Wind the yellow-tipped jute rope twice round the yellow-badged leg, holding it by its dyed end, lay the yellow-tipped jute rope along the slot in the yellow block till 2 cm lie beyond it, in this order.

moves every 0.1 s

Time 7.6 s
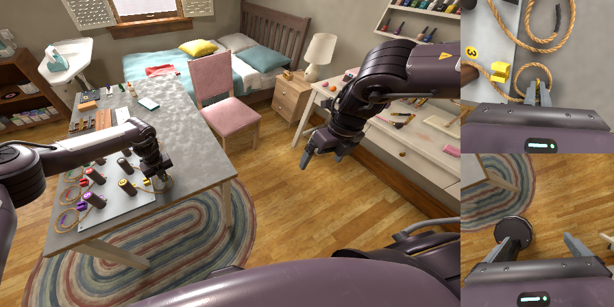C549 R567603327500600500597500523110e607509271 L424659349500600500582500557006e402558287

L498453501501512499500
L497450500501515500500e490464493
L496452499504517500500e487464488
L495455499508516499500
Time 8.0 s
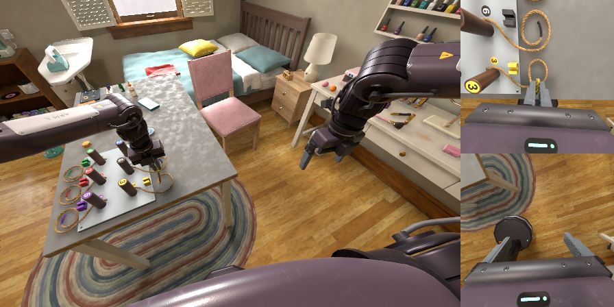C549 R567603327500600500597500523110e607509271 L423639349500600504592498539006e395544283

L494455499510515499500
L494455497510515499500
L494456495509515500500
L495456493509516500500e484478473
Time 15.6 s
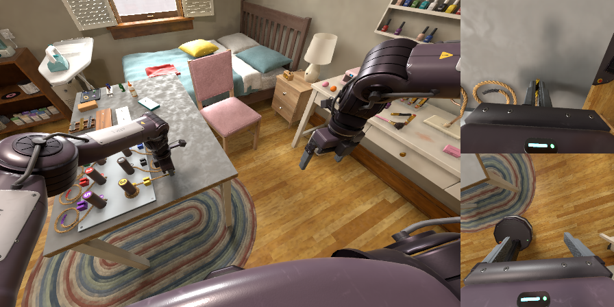C549 R567603327500600500597500523110e607509271 L430661357498600499545500411006e414558293

L508512505
hold
L508502505
hold
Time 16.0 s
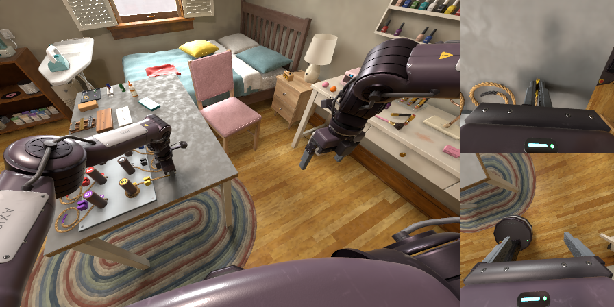C549 R567603327500600500597500523110e607509272 L430663358498600499545500411006e416560294

L508502505501501497518
L508502504
L507502504
L503502503
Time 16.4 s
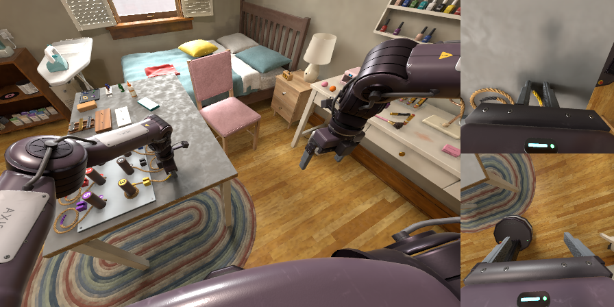C549 R567603327500600500597500523110e607509271 L432663358499600500544500410024e416561294

hold
L495501499
L495499499
L497490500
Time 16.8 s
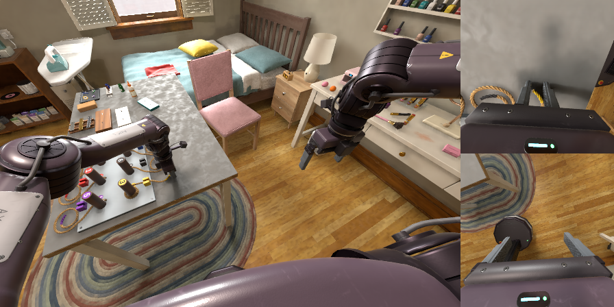C549 R567603327500600500597500523110e607509271 L431663357500600500544500410024e414560293

L499479500
L501468499
L502461496
L502458493
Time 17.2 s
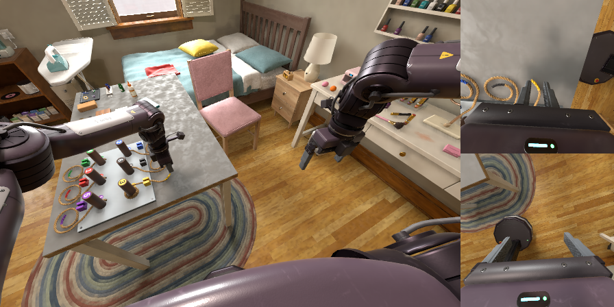C549 R567603327500600500597500523110e606509271 L432649356500600501544500410024e409551291

L502462493e493473495
L501478496e499482498
L500494499e504491501
Le504499502
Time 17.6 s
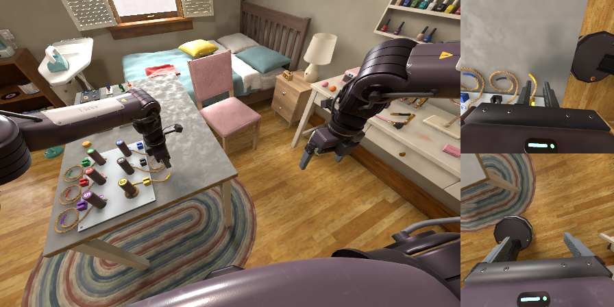C549 R567603327500600500597500523110e607509272 L433638354500600500544500410024e406544290

hold
hold
hold
hold
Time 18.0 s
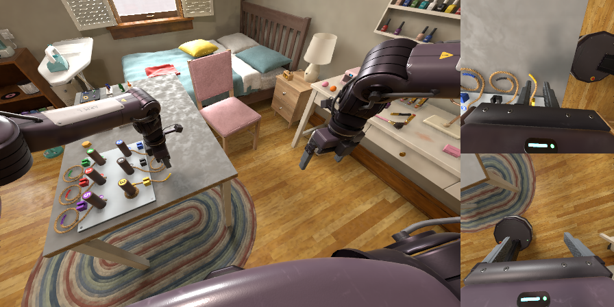C549 R567603327500600500597500523110e607509271 L433638354500600500544500410024e406545289

hold
hold
hold
hold
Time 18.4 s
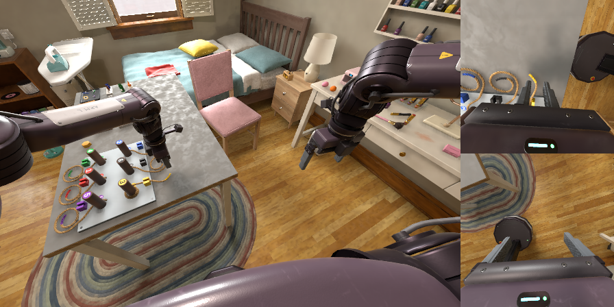C549 R567603327500600500597500523110e607509271 L433638354500600500544500410024e406545289

hold
hold
hold
hold
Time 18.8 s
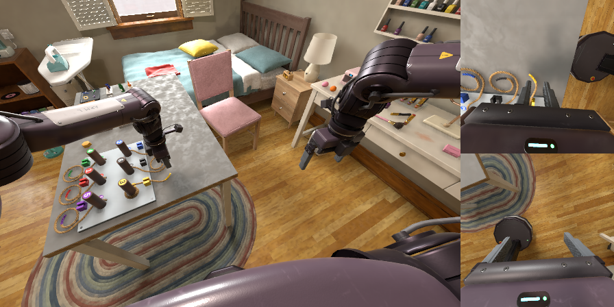C549 R567603327500600500597500523110e607509271 L433638354500600500544500410024e406545289

done
